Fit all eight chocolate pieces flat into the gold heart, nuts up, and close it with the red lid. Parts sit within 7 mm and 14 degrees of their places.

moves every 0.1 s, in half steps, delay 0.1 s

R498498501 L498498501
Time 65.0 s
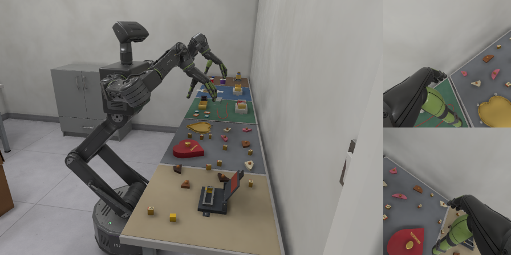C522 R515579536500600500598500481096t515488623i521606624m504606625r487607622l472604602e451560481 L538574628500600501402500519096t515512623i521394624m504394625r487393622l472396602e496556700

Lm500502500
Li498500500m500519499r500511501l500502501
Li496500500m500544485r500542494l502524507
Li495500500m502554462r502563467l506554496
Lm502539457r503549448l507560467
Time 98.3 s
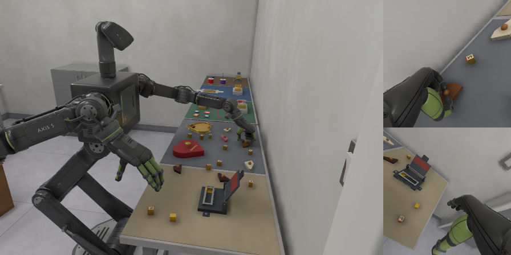C522 R468601401500600500599500484096t515488623i521606624m504606625r487607622l472604602e372577394 L578650563500600500408500540005t517467606i518439608m507456574r490460566l478461560e492599614

Lt500498500i501505500
Lt500501499i500501499
Lt500498498i500502498m500500499r500500498l501500498
Lt501495497i501504497m500500497r500500497
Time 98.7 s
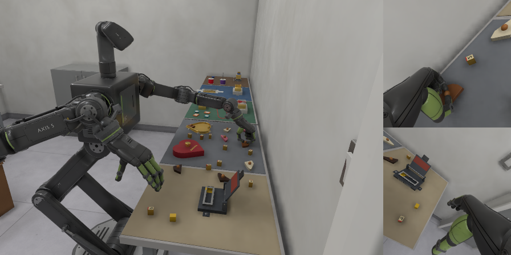C522 R468601401500600500599500484096t515488623i521606624m504606625r487607622l472604602e372577394 L578650563500600500408500540004t517468606i518442608m507456574r490460566l478461560e493599614

Lr500500497l501499497
Lt501495498i501506497m500500497r500500497
L499490502m500500497r500500497l501500498
L496480505500498500500i501507497m500500497r500500497l500500498e501486507
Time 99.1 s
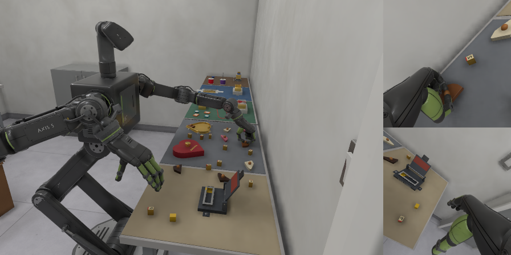C522 R468601401500600500599500484096t515488623i521606624m504606625r487607622l472604602e372577394 L578650563500600500408500540002t518466606i519442608m507456570r490460562l479460556e493599614

L488462514500490500500t500495498m500500497r500500497l500500498
L478448527500480500500
L461452548499464502500m500500497r500499497l500499498
L449462564499452502500
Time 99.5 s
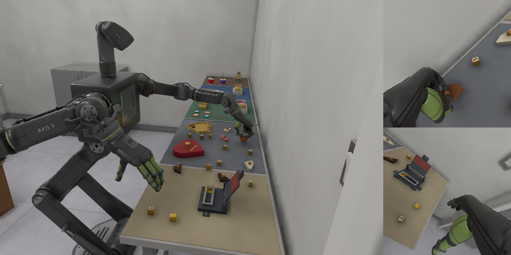C522 R468601401500600500599500484096t515488623i521606624m504606625r487607622l472604602e372577394 L575641567500600500405500530002t518466606i518442608m507456567r490460559l479460554e491596618

L437478578500442500500m500500497l500499498
L431492586499436502500
L428498592499432502500m500499498r500499499l500499498
L428500592501430503500
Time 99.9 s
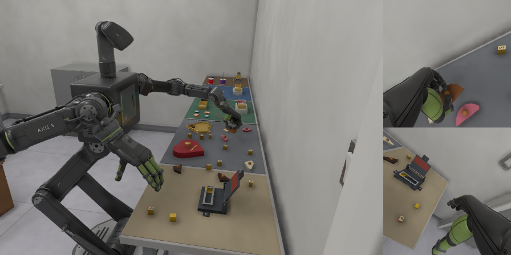C522 R467601401500600500599500484096t515488623i521606624m504606625r487607622l472604602e372577394 L561637584500600499401500485002t518466606i518442608m507456563r490459557l478459552e480592630

L427500589501430503500
L427500589499430502500r500498499
L429500590499432502500
L429502590501432503500
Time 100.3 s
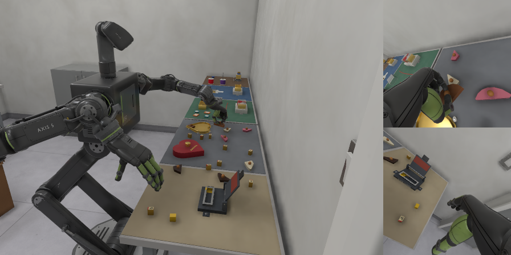C522 R467601401500600500599500484096t515488623i521606624m504606625r487607622l472604602e372577394 L545637604501600499422500437002t518466606i518442608m507455562r490457556l478458550e468588638

L430504588501432503500
L432504585500434504500
L443510570500444504500
L455518556501456503500
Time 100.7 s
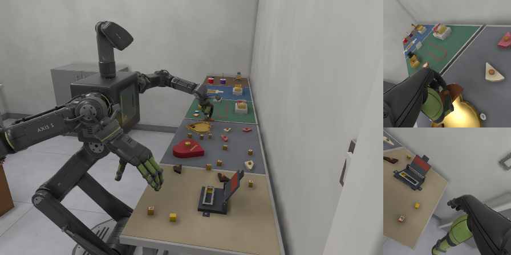C522 R467601401500600500599500484096t515488623i521606624m504606625r487607622l472604602e372577394 L530638622501600500461500408002t518466606i518442608m507455562r490457555l478458550e459582643

L471520537499472502500
L486514520499486502500
L494506508500494500500
L499502502502498501500
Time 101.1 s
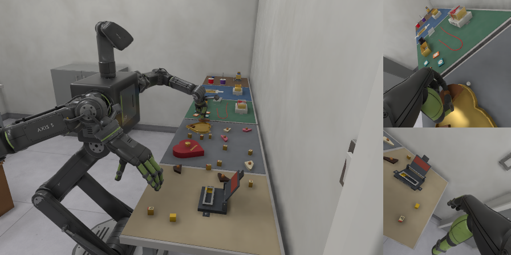C522 R467601401500600500599500483096t515488623i521606624m504606625r487607622l472604602e372577394 L524641629500600500478500402002t518466606i518442608m507455562r490457555l478458550e455580645

hold
hold
hold
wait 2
L504500497
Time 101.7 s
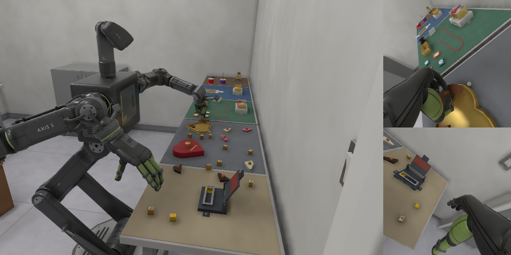C522 R467601401500600500599500484096t515488623i521606624m504606625r487607622l472604602e372577394 L524641629500600500479500402002t518466606i518442608m507455562r490457555l478458550e455580645

hold
hold
hold
L500504500
L500510500
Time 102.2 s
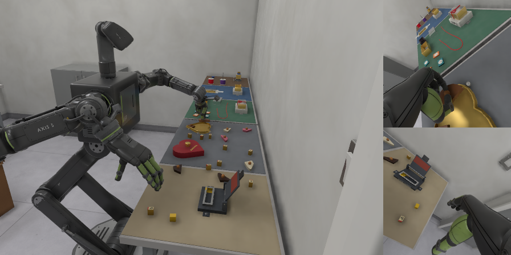C522 R467601401500600500599500484096t515488623i521606624m504606625r487607622l472604602e372577394 L525642629500600500478500402002t518466606i518442608m507455562r490457555l478458550e456581644

L500514500
L500514500
L500514500500498500500
L502514501
